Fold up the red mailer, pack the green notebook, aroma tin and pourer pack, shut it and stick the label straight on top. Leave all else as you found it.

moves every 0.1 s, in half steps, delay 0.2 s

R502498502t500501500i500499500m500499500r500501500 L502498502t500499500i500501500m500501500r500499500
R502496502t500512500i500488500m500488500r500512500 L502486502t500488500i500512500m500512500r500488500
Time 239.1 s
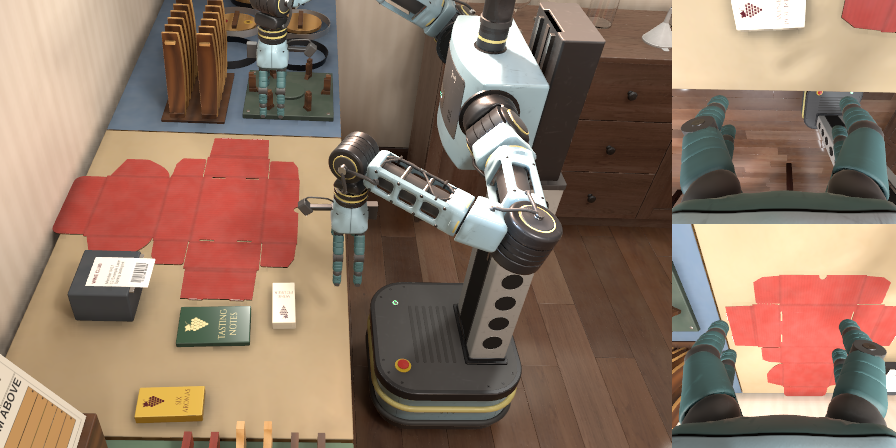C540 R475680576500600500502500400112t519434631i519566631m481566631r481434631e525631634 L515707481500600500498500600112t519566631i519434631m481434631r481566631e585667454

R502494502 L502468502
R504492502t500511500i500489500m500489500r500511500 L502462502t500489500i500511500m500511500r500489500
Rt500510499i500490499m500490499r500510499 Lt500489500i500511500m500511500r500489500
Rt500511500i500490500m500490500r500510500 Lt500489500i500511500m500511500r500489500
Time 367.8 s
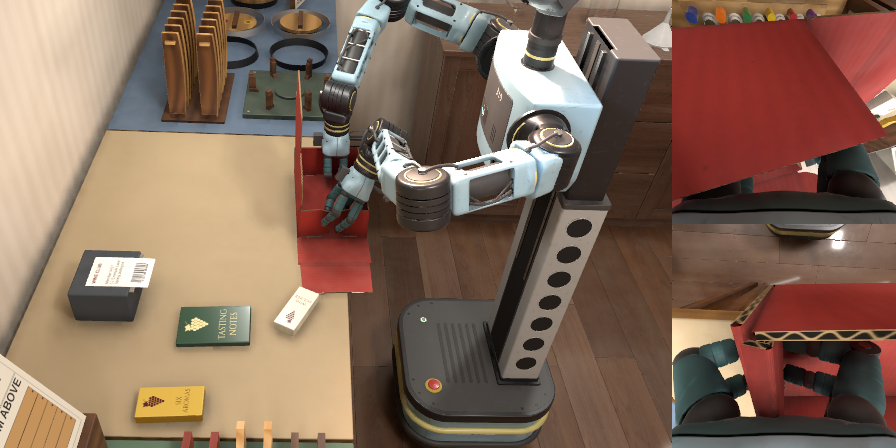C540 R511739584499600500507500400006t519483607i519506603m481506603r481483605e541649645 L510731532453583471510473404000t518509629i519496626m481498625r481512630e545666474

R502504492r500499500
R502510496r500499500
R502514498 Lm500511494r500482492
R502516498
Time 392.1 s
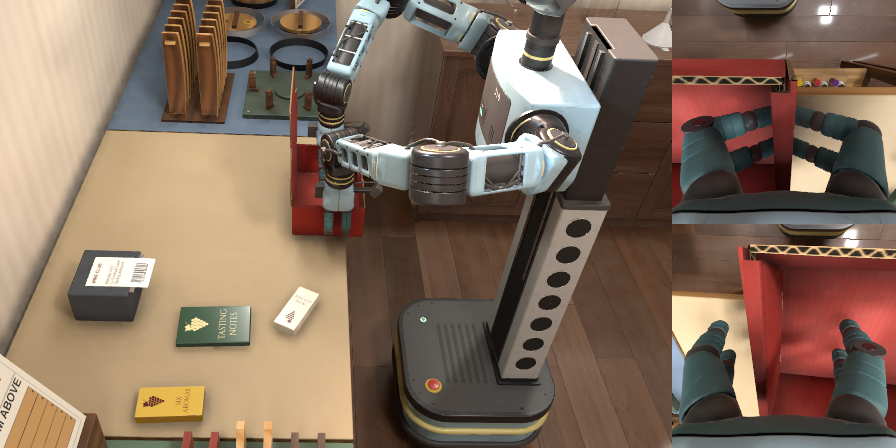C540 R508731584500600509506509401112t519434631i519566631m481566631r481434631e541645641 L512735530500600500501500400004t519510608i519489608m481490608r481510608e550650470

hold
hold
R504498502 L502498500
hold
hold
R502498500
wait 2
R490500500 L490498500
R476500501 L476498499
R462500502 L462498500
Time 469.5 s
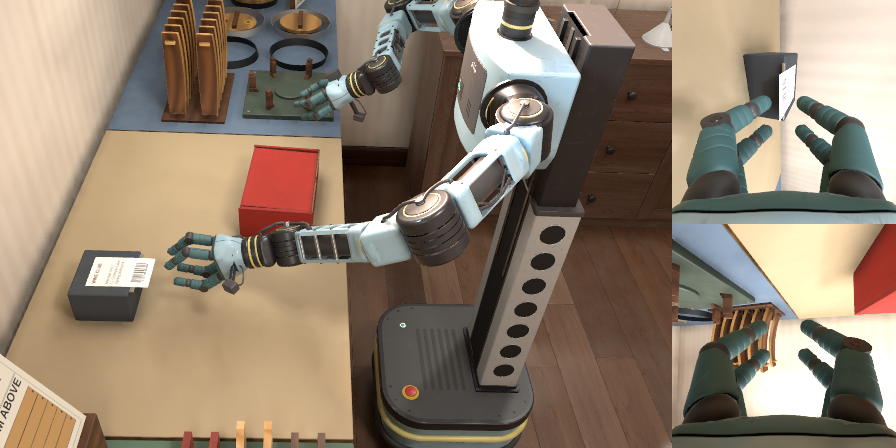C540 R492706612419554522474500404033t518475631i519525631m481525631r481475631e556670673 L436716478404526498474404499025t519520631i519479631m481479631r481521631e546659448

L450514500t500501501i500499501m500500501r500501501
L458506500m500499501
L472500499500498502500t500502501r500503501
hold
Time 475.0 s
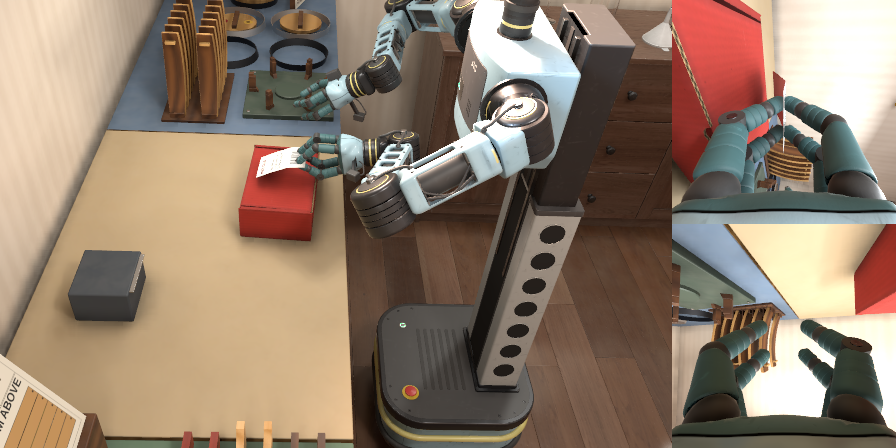C540 R492706612419554522474500404033t518475631i519525631m481525631r481475631e556670673 L493704553402518505482402501000t519506630i519494630m481495630r481506630e530674478

hold
hold
L500500496
hold
hold
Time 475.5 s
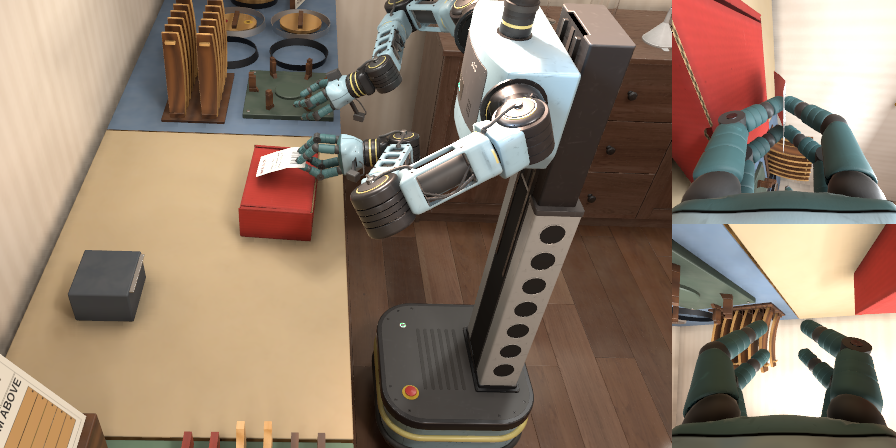C540 R492706612419554522474500404033t518475631i519525631m481525631r481475631e556670673 L493704553402518505482402501000t519506630i519494630m481495630r481506630e530674478

hold
hold
R487484467497496472500 L502510500
R471468433492490446500 L502522500t500489495m500517490
R458456404489484426500 L500530500502500496500
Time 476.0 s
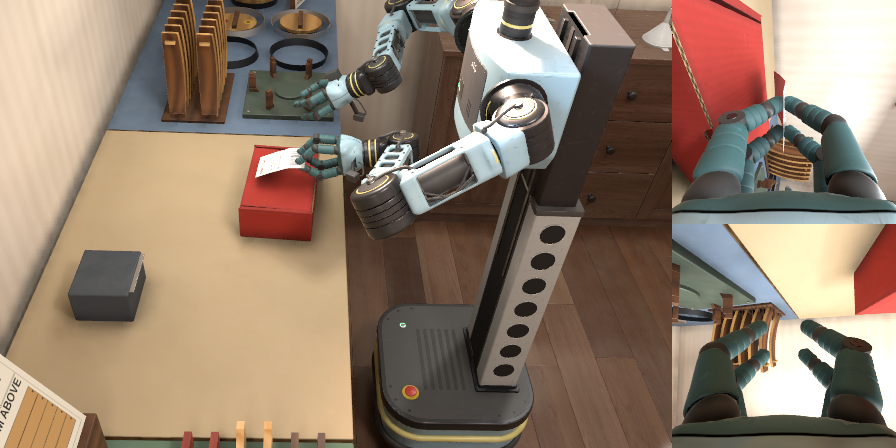C540 R492706612419555522474500404033t518475631i519525631m481525631r481475631e555670673 L493704552402518505483402501000t519506630i519494630m481495630r481506630e530674478

R455454388487482421500 L500530498502500492500
R457464378485482423500 L500526498499500484500
R458478372485484431500e401484376 L502520498499500478500
R460494366487486438500 L504514500499500470500
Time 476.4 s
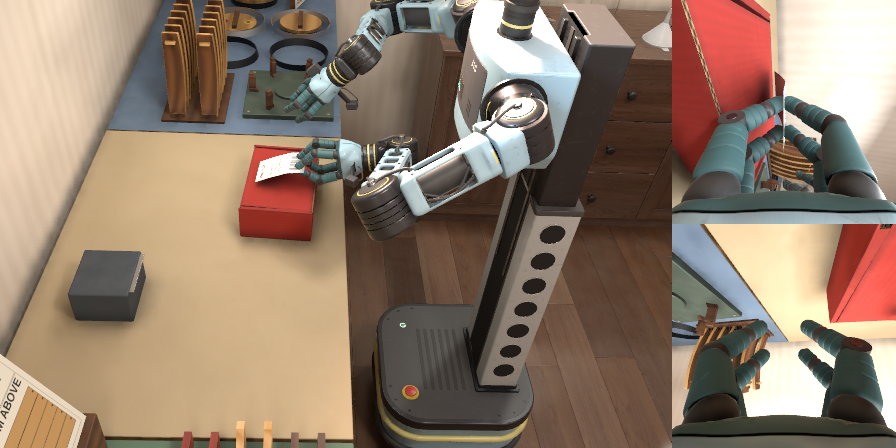C540 R487702600440578516480504402033t518475631i519525631m481525631r481475631e542669663 L492708553402519505481402501000t519506630i519494630m481495630r481506630e531676478

R460506362490488446500 L504510500499500468500
R460516360490488452500 L502504500499500466500
R460522362492490456500 L502502500499500466500
R465532375492492462500 L502498500499500476500
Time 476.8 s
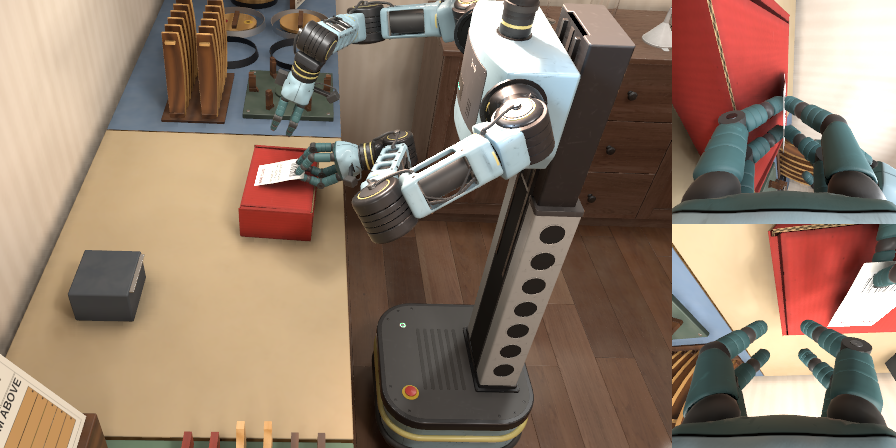C540 R480700579472596506489503401033t518475631i519525631m481525631r481475631e527667642 L492712552406533504467406502000t519506631i519494630m481495630r481506630e531676477

R469542395495494468500 L502498500
R481556431495496480500
R490566462
R497564488498498498500
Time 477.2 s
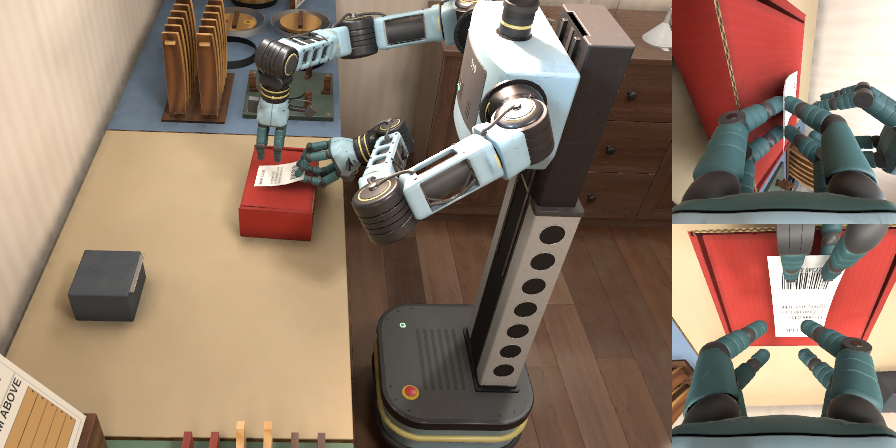C540 R474706556497600501495501400033t518475631i519525631m481525631r481475631e522664614 L493712552412547504453412502000t519506631i519494630m481495630r481506630e531675476

R500552498
R500534502
hold
hold
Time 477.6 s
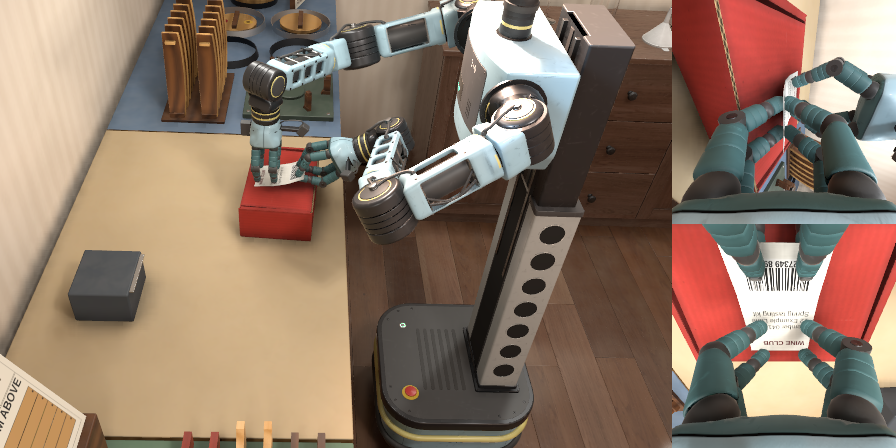C540 R473715553500600500496500400033t518475631i519525631m481525631r481475631e523667611 L493712552412547504453412502000t519506630i519494630m481495630r481506630e531674476

hold
Ri500501501 Lt500492496i500513493m500513493r500488493
Rt500499500 Lt500497499i500504498m500504498r500496498
Lt500501500i500499500m500499500r500501500
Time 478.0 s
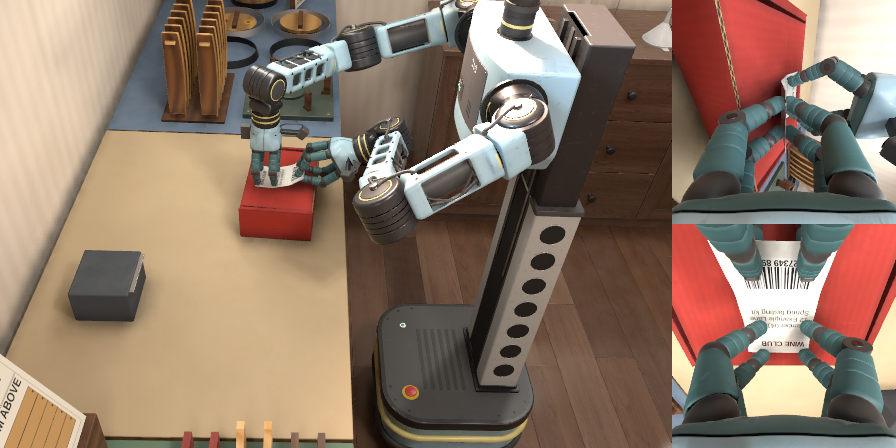C540 R473715553500600500496500400033t518475631i519524630m481525631r481475631e523667611 L493712552412547504453412502000t519506631i519495630m481495630r481506630e531675476

Lt500503500i500497500m500497500r500503500
Rt500500501 Lt500505500i500495500m500495500r500505500
Ri500502501 Lt500510500i500491500m500491500r500509501
Lt500508500m500491500r500507501
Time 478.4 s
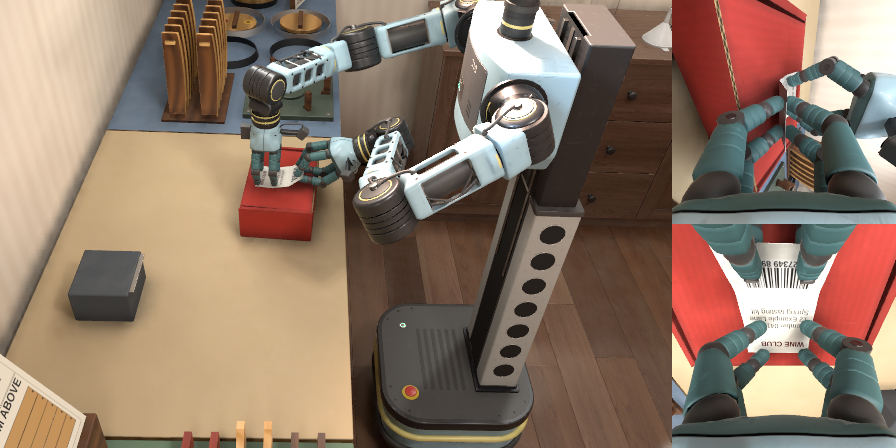C540 R473715553500600500496500400033t518475631i519524631m481524631r481475631e523667611 L493712552412547504453412502000t519508631i519492631m481492631r481508630e531675476

Ri500502501m500501500 Lt500505500m500492500
Rr500499501 Li500498500m500495499
Lr500502500
Lr500501500
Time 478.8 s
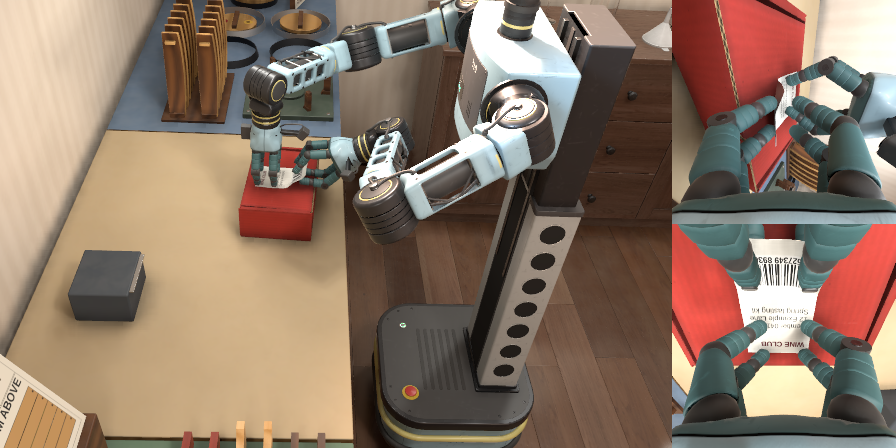C540 R473715553500600500496500400034t519475631i519525631m481525631r481475631e523667611 L493712552412547504453412502016t519516631i519484631m481482631r481515631e531675476

Lm500499500
Rt500499500m500501501 Lm500500501
hold
Lm500501500
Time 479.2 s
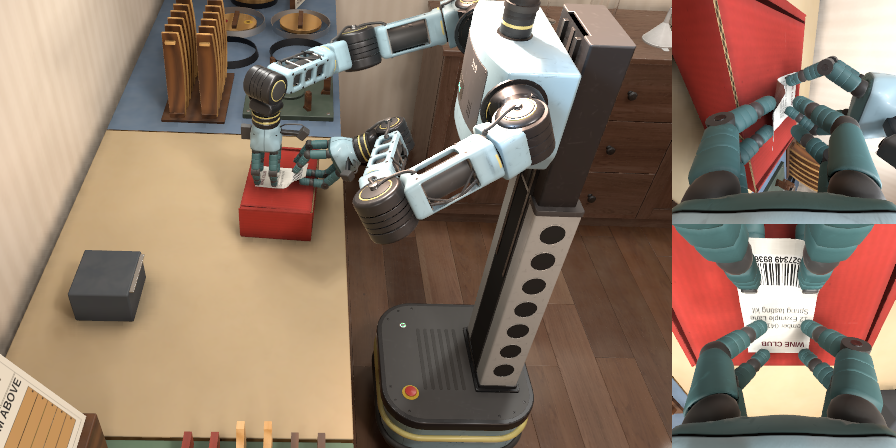C540 R473715553500600500496500400034t519475631i519525631m481525631r481475631e523667611 L492712552412547504453412502016t519516631i519484631m481480631r481516631e531674476

Lm500502500
hold
Rt500501500 L506500500t500502500i500498501m500499500r500503500
Ri500499500m500502501 L516498499i500498500
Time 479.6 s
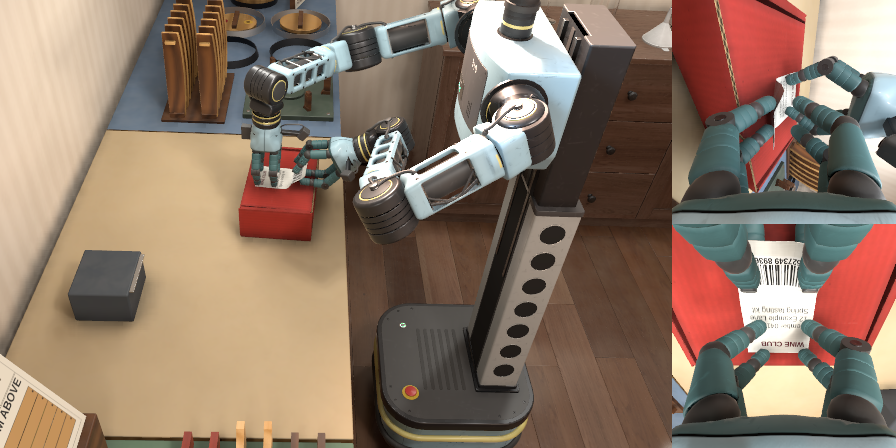C540 R473715553499600500496500400035t519474631i519526632m481525631r481475631e523667611 L493712552412547504453412502016t519516631i519484631m481481631r481516631e531675476

L526498499m500499499e498498502
L536496498r500501500
L534496501i500499500
L526496501
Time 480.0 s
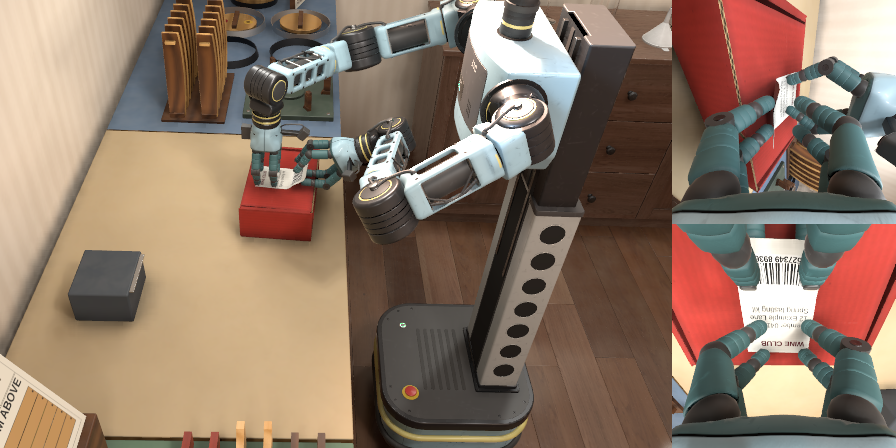C540 R473715553499600500496500400034t519475631i519526632m481525631r481475631e523667611 L494712552412547503453412502019t519518631i519482631m481480632r481518631e531675476

Rr500499501 Lm500501500
Ri500500499 L502500500
Rt500499499m500503501
Rr500498501 Lm500501500
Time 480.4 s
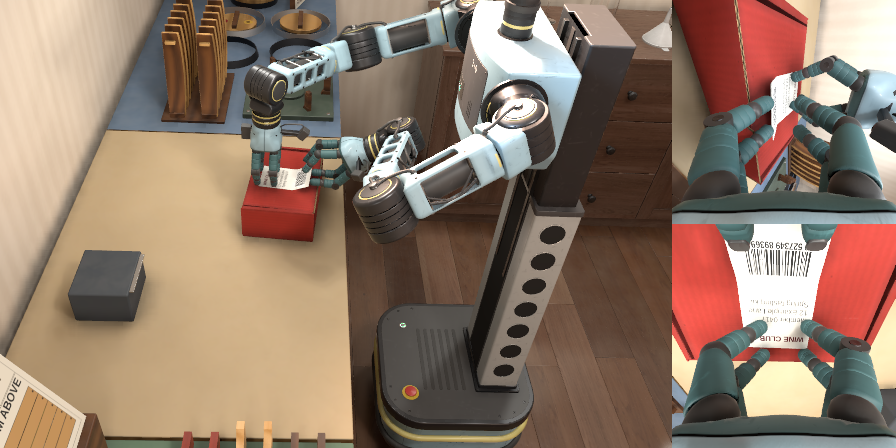C540 R473715553499600500496500400034t519475631i519525632m481524631r481475631e523667611 L498712552412547504453412502020t519518631i519482631m481480631r481519631e531675476

hold
hold
Rr500498500
L500500502
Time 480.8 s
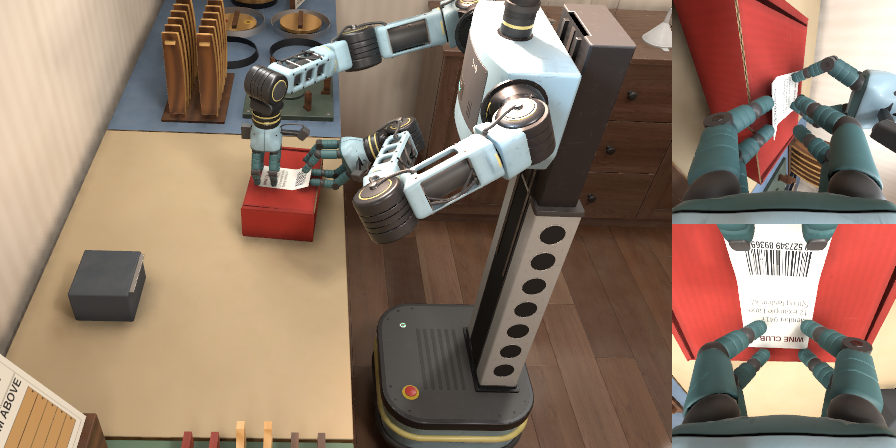C540 R473715553499600500496500400034t519475631i519525631m481525631r481475631e523667611 L498712552412547504453412502020t519518631i519482631m481481631r481519631e531675476

hold
Rt500501501
Rm500504501
hold
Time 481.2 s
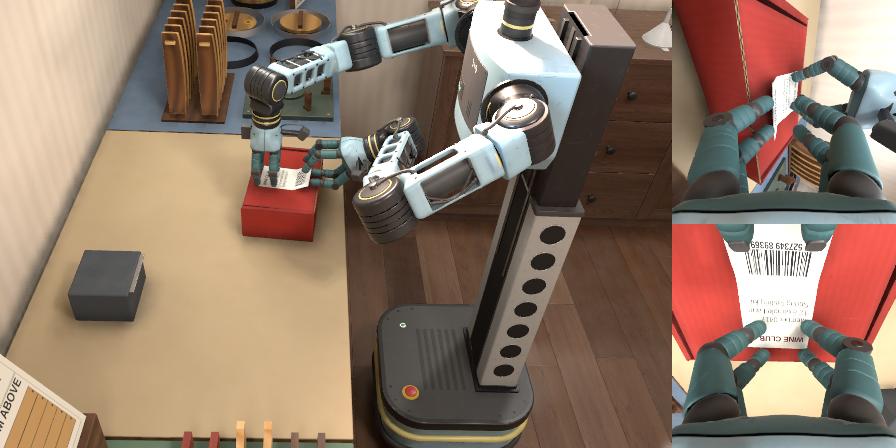C540 R473715553499600500496500400034t519474630i519525631m481524631r481475631e523667611 L498712552412547504453412502020t519518631i519482631m481481631r481519631e531675476

hold
L521496475500502492500t500506500i500494500m500494500r500506500
R502506504 L538492446497504484500
R510496504502504498500 L537484418491504468500t500517500i500483500m500483500r500517500
R522486503502506500500t500499500 L520480403484502455500t500523500i500476500m500476500r500524500
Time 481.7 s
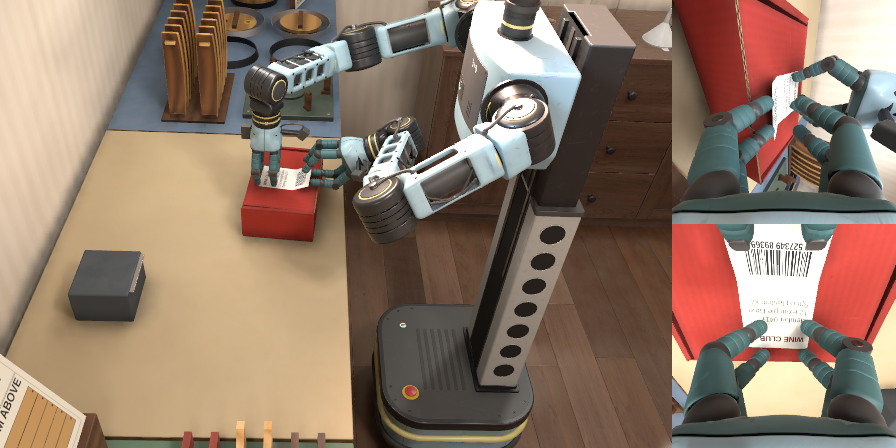C540 R473715553499600500496500400033t519475631i519525631m481525631r481475631e523667611 L499712551413548504452413502025t519521631i519480631m481479631r481521631e532674473

R542480500502506504500 L499476392484500445500
R556482500500502506500m500500499r500501500 L485474387489498440500
R552496502500502506500m500498500 L477470383498498446500
R538510500m500497500 L471470379504498454500t500502500m500498500
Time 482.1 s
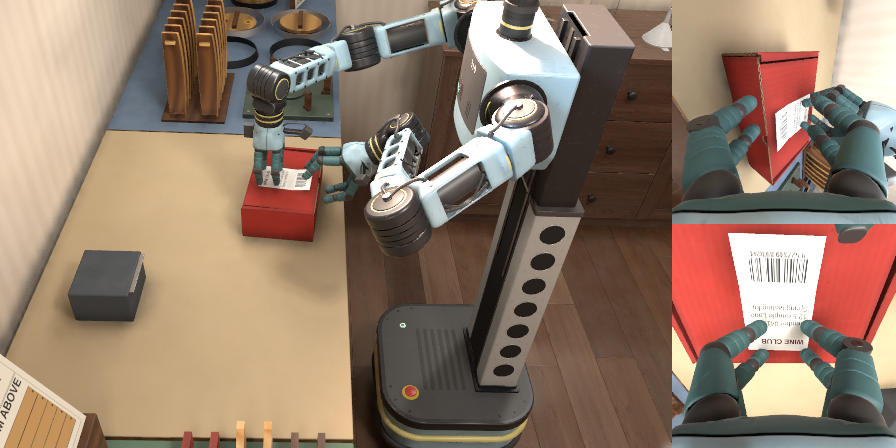C540 R475714553499600500494500400034t519475631i519525631m481528632r481474631e523668613 L502710537424565502435424508064t519541631i519461631m481460631r481540632e536668461

R520520501m500498500 L469470377509498466500
R508522502 L467472377509498472500
R504514502 L469472377505498476500
L471474385501498476500
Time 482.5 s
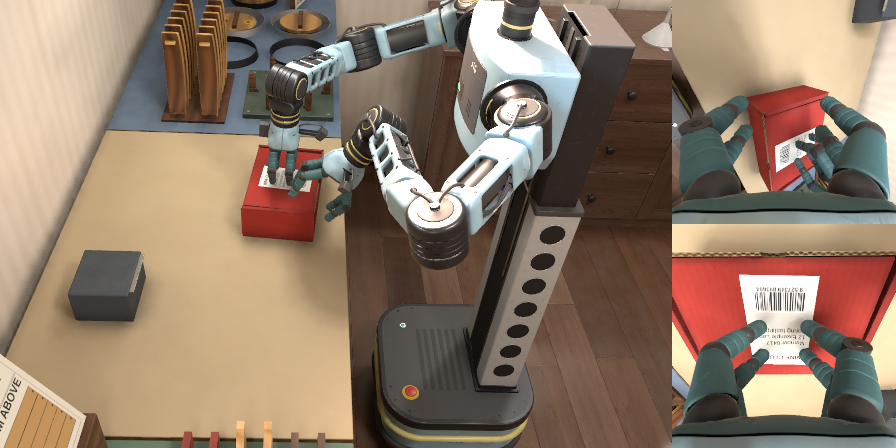C540 R482715553496600500493500400034t519475631i519525631m481526632r481475631e524671617 L498706518445583501417445508074t519546631i519455631m481454631r481545631e550657444

R504496504 L478480419499500482500
R510486502t500501500 L488488454500500490500
R528480501500500504500e499496514
R548480500500500508500
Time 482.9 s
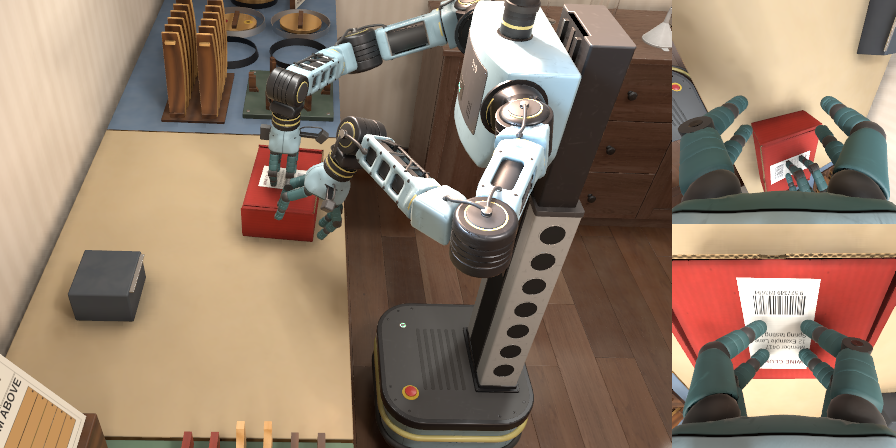C540 R482716553496600501493500400034t518475631i519525631m481525631r481475631e524671617 L494702498457590503410457506075t519546631i519455631m481454631r481546631e563652436

R548494500
R536510500
R520520499
R510522500
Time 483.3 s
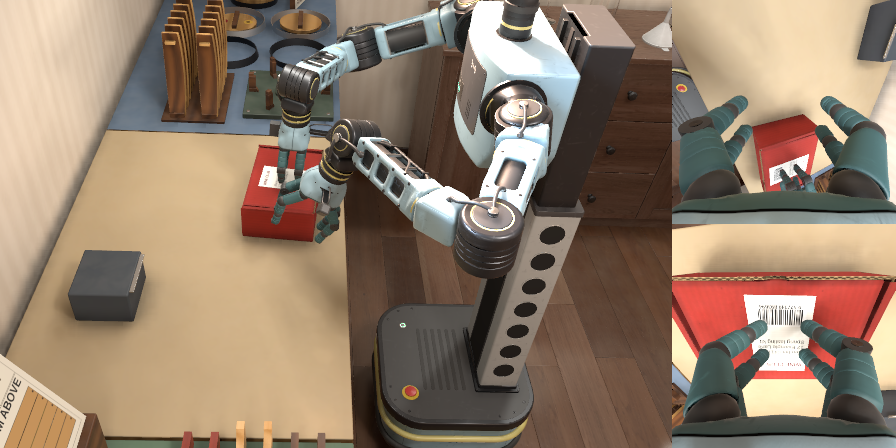C540 R487713552493600501493500400034t518475631i519525631m481525631r481475631e524671620 L493702497458591503410458506075t519546631i519455631m481454631r481546631e564651435

R504516502
R502506502
R502494502t500499500
R502476504t500493500i500506501m500506500r500494500
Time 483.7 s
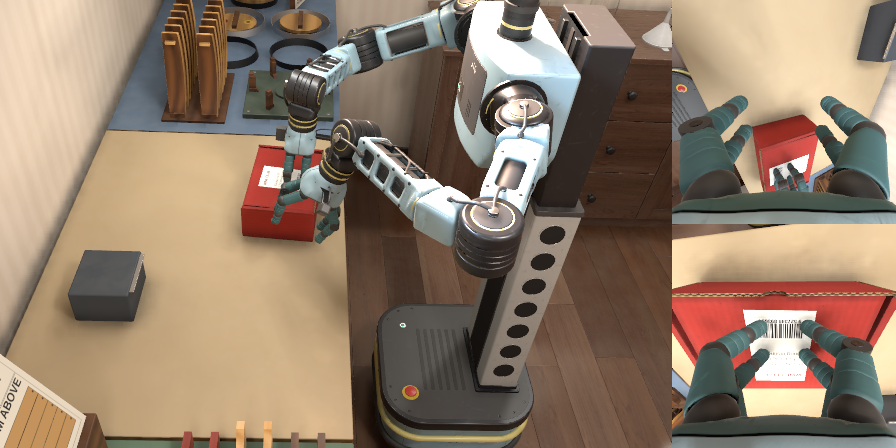C540 R490716552493600501493500400033t518475631i519525631m481525631r481475631e525673621 L493702497458591503410458506075t519546631i519455631m481454631r481546631e564651435

R505444514t500478500i500521501m500518500r500482500
R509418532500500504500t500479500i500521500m500520500r500480500e485448533
R517422567t500485500i500516500e489434573
R522442603500500506500i500507499e505446608
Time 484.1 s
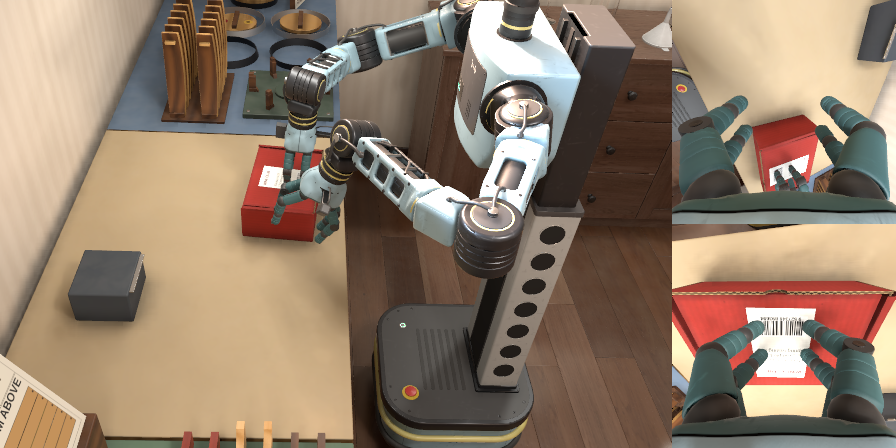C540 R490711553493600501493500400055t518463631i519535632m481534632r481466632e524670622 L493702497458591503410458506075t519546631i519455631m481454631r481546631e564651435

R526462631500500506500t500499500e526468631
R526472645500500508500
R526474647502500508500
R528476647502500508500
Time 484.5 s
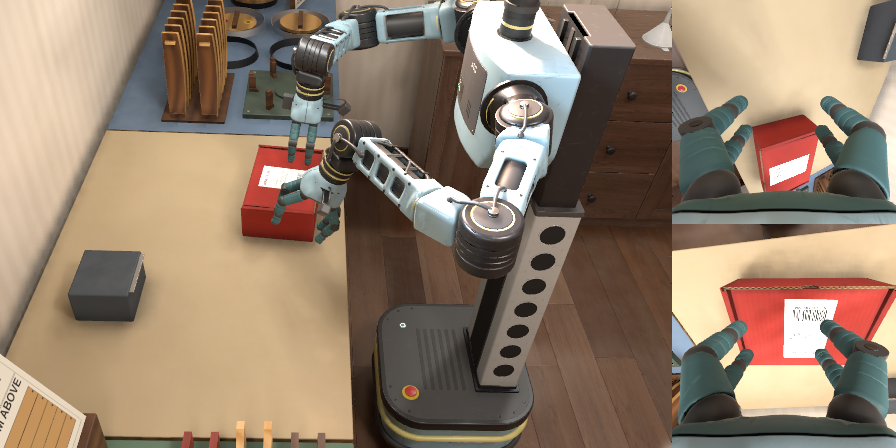C540 R492702566490599501493500400075t518454631i519545631m481545631r481455631e524664636 L493702497458591503410458506075t519546631i519455631m481454631r481546631e564651435

R528476647502500506500
R528478641502500506500
R520482603
R513490560
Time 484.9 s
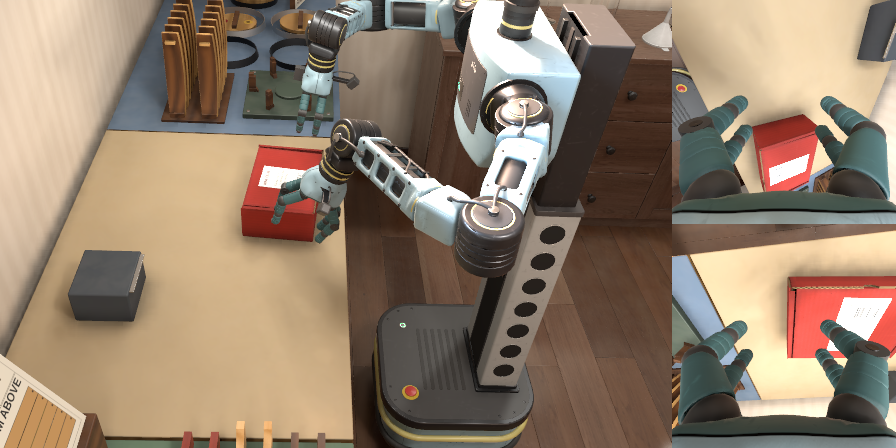C540 R496699589485599500493499400076t518454631i519546631m481545631r481455631e534662657 L493702497458591503410458506075t519546631i519455631m481454631r481546631e564651435

hold
R502500508502500500500
R502500502
hold
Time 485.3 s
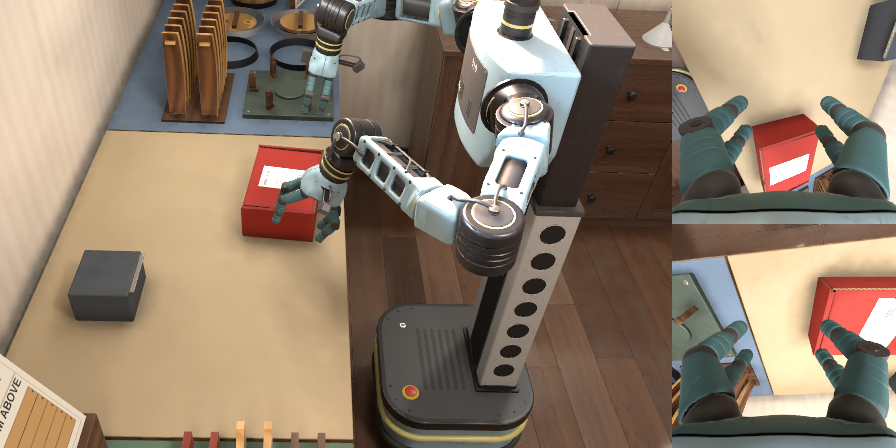C540 R498696602483598501493500400076t518454631i519546631m481545631r481455631e542660667 L493702497458591503410458506075t519546631i519455631m481454631r481546631e564651435

hold
hold
L504498502
hold
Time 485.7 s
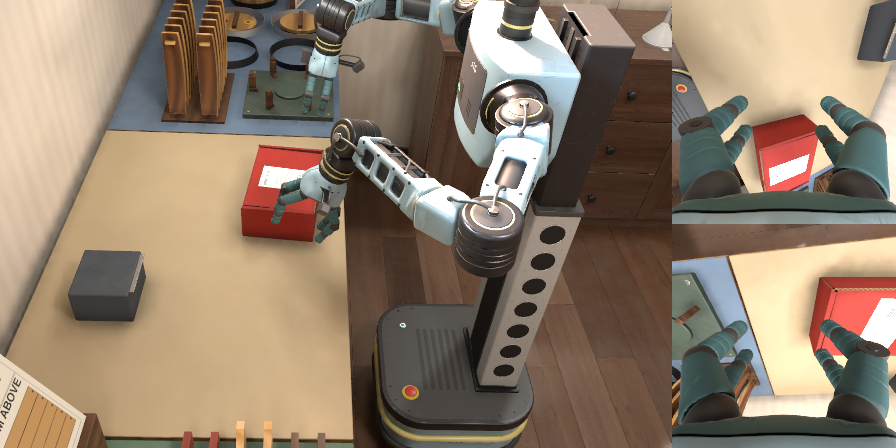C540 R498697602483598502493500400076t518454631i519546631m481545631r481455631e543660667 L493702497458591503410458506075t519546631i519455631m481454631r481546631e564651435

hold
hold
hold
hold
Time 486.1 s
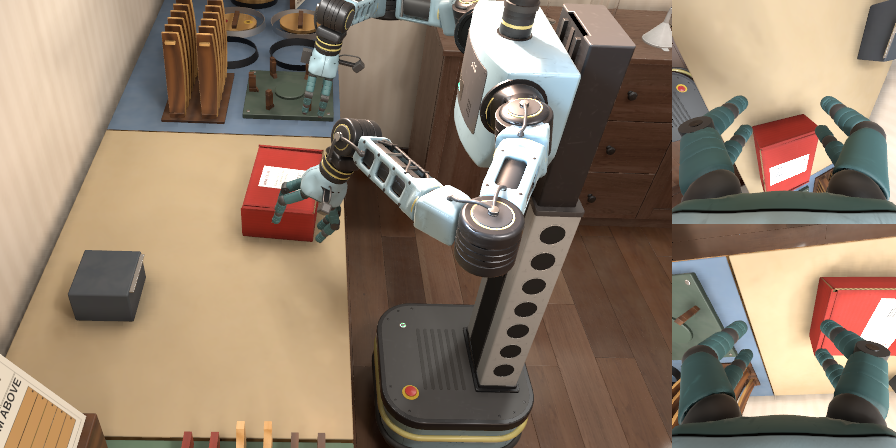C540 R498697602483598502493500400076t518454631i519546631m481545631r481455631e542660667 L493702497458591503410458506075t519546631i519455631m481454631r481546631e564651435

done
